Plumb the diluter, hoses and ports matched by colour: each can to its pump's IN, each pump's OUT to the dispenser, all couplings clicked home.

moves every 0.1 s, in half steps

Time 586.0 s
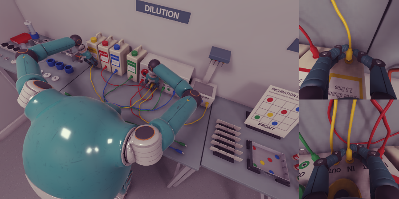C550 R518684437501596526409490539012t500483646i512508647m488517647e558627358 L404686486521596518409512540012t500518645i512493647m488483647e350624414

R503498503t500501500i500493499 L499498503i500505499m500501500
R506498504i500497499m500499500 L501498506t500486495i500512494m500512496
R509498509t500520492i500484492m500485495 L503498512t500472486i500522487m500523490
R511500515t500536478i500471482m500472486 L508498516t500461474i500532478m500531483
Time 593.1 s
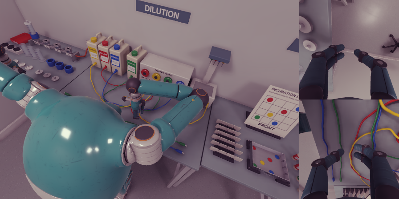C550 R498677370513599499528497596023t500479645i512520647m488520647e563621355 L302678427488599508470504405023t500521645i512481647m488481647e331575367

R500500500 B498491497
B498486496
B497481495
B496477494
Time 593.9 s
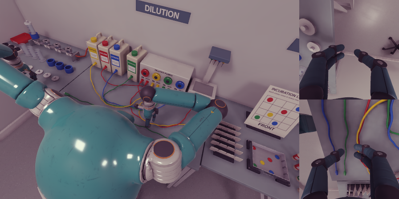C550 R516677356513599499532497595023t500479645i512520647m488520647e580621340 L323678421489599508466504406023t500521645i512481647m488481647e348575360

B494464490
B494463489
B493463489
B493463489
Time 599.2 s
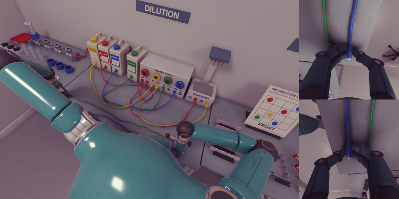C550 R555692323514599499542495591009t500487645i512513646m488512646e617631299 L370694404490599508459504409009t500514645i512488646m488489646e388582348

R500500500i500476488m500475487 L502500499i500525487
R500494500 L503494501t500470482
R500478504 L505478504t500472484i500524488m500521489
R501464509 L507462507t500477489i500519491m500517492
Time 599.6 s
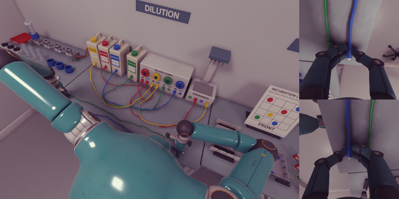C550 R555690323514599498542496591008t500487644i512513646m488512646e617630300 L370692404490599509459504409008t500514644i512488646m488489646e388581348

R502460518 L512458511t500479490i500519492m500516493
R502462522 L512462516
R502476515 L509476511t500478489
R501492506 L503492505
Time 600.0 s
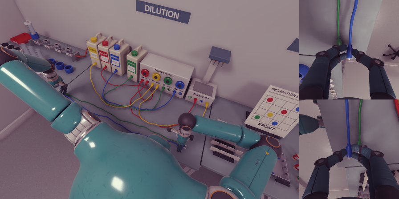C550 R555683327514599498542496591008t500487644i512513646m488512646e617625301 L372684407490599509459504409009t500514645i512488647m488489646e389578345

hold
hold
R507484515 L506484513
R516466533 L516466530
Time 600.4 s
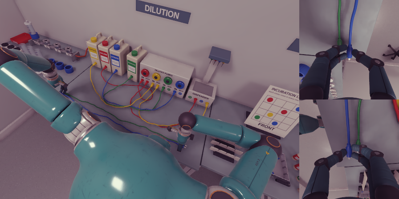C550 R556682328514599498542496591008t500487644i512513646m488512646e617624301 L373683408490599509459504409009t500514645i512488647m488489646e389578345

R527460559500498500500 L531456556500504500500
R538464583500492500500 L544460578500508500500
R547476605500480500500 L558476600502520499500
R553490618503468501500 L567492611503530501500
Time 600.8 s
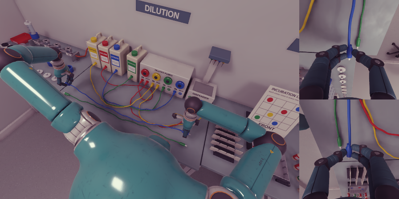C550 R563674345514599499535496594008t500487644i512513646m488512646e616619302 L382675424491599510452504412009t500514645i512488647m488489646e389584351

R556498623503462501500 L577500612501536502500
R556500620503460498500 L585500605501538502500
R553504608503460498500 L600500584503540501500
R548504592504460500500e477492524 L618502561503538501500
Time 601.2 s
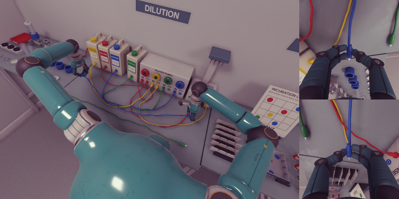C550 R575674370513599504507495600008t500487644i512513646m488512646e612619308 L400675446494599513429505429009t500514645i512488647m488489646e392601367

R540502572504462500500 L631502532503536501500
R533502553504464500500 L635502505503534501500
R525506532503464501500 L635502482503534501500
R522504520502464499500 L635502470503534501500
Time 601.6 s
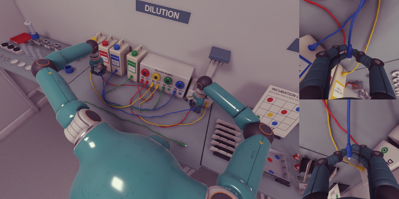C550 R583674382511599509480493598008t500487644i512513646m488512646e609618310 L429675449497599516413505450009t500514645i512488647m488489646e397608374

R516502511502466499500 L633502459502532499500e523506521
R513502506503468501500 L631502456500532500500e528512525
R515502505503468501500 L630502454500532500500e532520529
R515506505502466499500 L630508452500532500500
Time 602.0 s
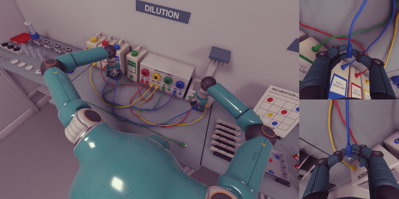C550 R586675384508599513457492590008t500487644i512513646m488512646e611619308 L458676440500599517404505473009t500514645i512488647m488489646e403611379

R516498507502466499500 L631500453502532499500
R515500505503468501500 L630500454502532499500
R514504503501468502500 L631504453500532500500
R513504506500468500500 L631504453500530500500
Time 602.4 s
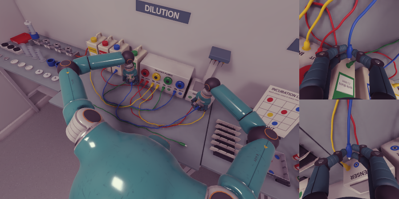C550 R589675386505599516436491576008t500487644i512513646m488512646e613619306 L486676430505598518400505497009t500514645i512488647m488489646e416618387

R516502507502470499500 L630502454500530500500e591524535
R515502505503470501500t500529483 L630502454500530500500e597518531
R515502505501470502500 L630502454502530499500
R515506505500472500500 L630506454502528499500
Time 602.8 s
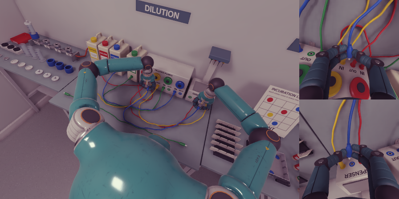C550 R593675387501598518420490559008t500487644i512513646m488512646e614620305 L514677420508598517402505519009t500514645i512488647m488489646e436623394

R513500506502472499500 L630502454502526499500
R515500505502474499500 L630502454501524502500
R516504507500480500500 L631504456501522502500
R515506509500486500500 L628506460502516499500
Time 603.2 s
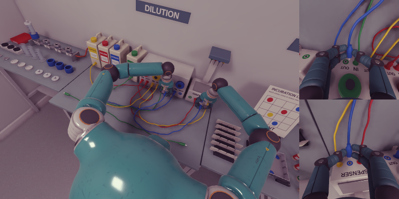C550 R596676388498598518410490543008t500487644i512513646m488512646e614621305 L543677411511598516407504537009t500514645i512488647m488489646e462626395

R516512518500492500500 L612514475t500477488i500520490m500518491
R518518524 L590520493t500474486i500523488m500520490
R515522528 L559526508t500471484i500525487m500522488
R511522526 L532524518t500470483i500526486m500523488
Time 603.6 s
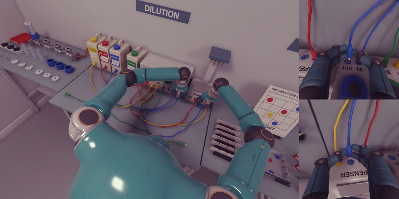C550 R599679393497598518409490540008t500487644i512513646m488512646e611623308 L563681408511598516408504540008t500514645i512488646m488489646e482628390

R507516519 L513516518t500472485i500524488m500522489
R505508511 L506510510t500478489i500520490m500517492
Lt500479490i500519491m500516493
R503500501 L501502502
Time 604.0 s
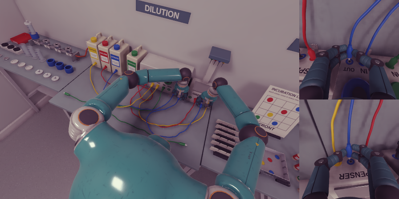C550 R600682396497598518409490540008t500487644i512513646m488512646e609624311 L565684411512598516408504540008t500514645i512488646m488489646e484629389

hold
hold
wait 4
R498500504501498502500 L498500501499502503500
R496500509 L498498504
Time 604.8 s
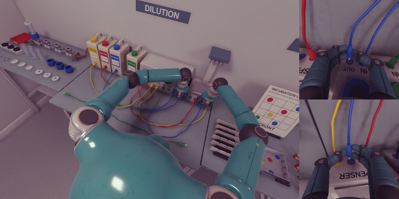C550 R601681396497598519409490540008t500487644i512513646m488512646e609624311 L565684411511598516409504540008t500514645i512488646m488489646e484629389

R497500511 L500498507500502500500
R500500512 L501500506500502500500
R502502511 L501502506
R504504510 L504504507
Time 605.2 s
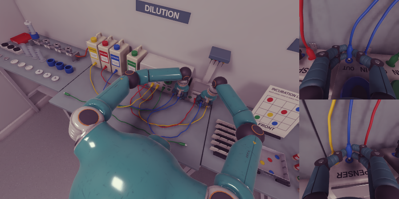C550 R600682399497598519409489539008t500487644i512513646m488512646e606624313 L565684412511598516409504542008t500514645i512488646m488489646e485629388

R504504507 L504506510
R503504508 L503506508
R501502506 L501502506
R502500503 L502500503
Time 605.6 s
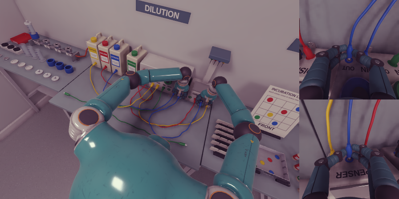C550 R601683400497598519409489539008t500487644i512513646m488512646e605624314 L565685414511598516409504542008t500514645i512488646m488489646e486629388

R502500503 L502498503
hold
R501498502
L501500502
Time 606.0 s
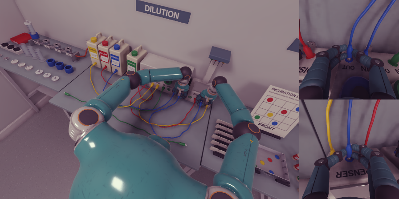C550 R601683400497598519409489539008t500487644i512513646m488512646e604624315 L566685414511598516409504542008t500514645i512488646m488489646e487629388

hold
hold
R502500503 L500500504t500474486i500523488m500520490
R504500507 L503498508t500471484i500525487m500522489
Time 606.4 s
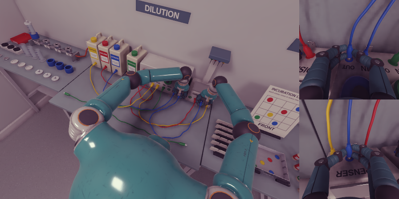C550 R602682401497598519409489539008t500487644i512513646m488512646e604624315 L566685414511598516409504542008t500514645i512488646m488489646e487629388

R505498511 L505498511t500470483i500526486m500523488
R506498513 L504498514
R507498512 L505500516
R507500512502500499500 L504500514
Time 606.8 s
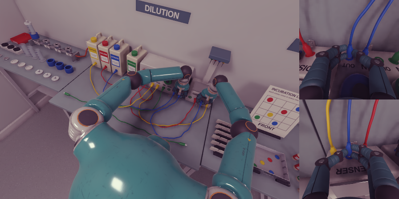C550 R602682402497598519409489539005t500489644i512512645m488511646e602624316 L566684415511598515409504542008t500514645i512488646m488490646e488628387

Rt500526485i500477488 L502500511
hold
hold
R502502503t500514494i500488495m500487495 L500500504t500484493i500514494m500512495
R500502500t500501500i500499500m500499500 L497500499t500499500i500501500m500501500
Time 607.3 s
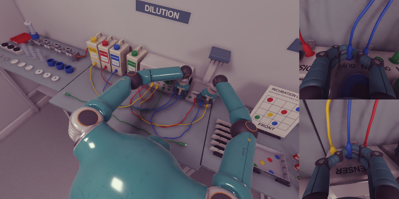C550 R602682402497598519409490539005t500489644i512512646m488511646e602624316 L566684415511598515409504542008t500514645i512488646m488490646e488628387

R499502498t500499500i500501500m500501500 L499500498502500499500t500501500i500499500m500499500e492494505
R499504498502500499500t500498500i500503500m500503500 L499502498502500499500t500502500i500497500m500498500
R497508495507502496500t500497499i500503499m500503499e520498483 L497504495503498498500t500503499i500496499m500497499
R496512490511502495500 L496506493506498499500
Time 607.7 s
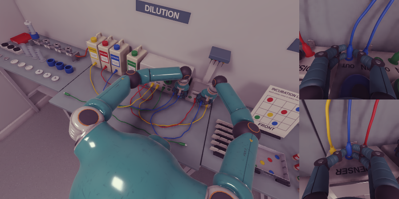C550 R602682401499598521409490539011t500486644i512515646m488514646e605624314 L566685415512598517409504541014t500517645i512485646m488487646e486628388

R495512489510502496500 L496506493508498497500i500498500m500498500
R496510493508502497500i500501500m500501500 L497506492t500499500i500498500m500497500
Lt500500501
R499502498
